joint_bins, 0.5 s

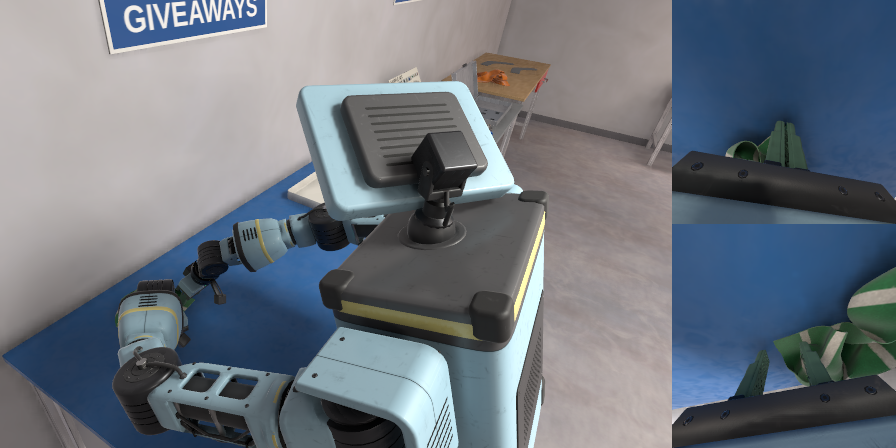R joints 90 0 -100 39 61 -50 -126, 696 -52 824, 50 1 -87, 0 100 1, 44. L joints 88 16 -90 59 73 -69 24, 607 118 818, 13 -4 -99, 37 93 1, 2. Torso joints 472. Base. Camera -49 547 1694, 38 -74 -56, -86 -50 8

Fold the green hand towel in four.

125 122 130 114 131 132 120 102 128 128 128 128 128 128 128 0 128 128 128 128
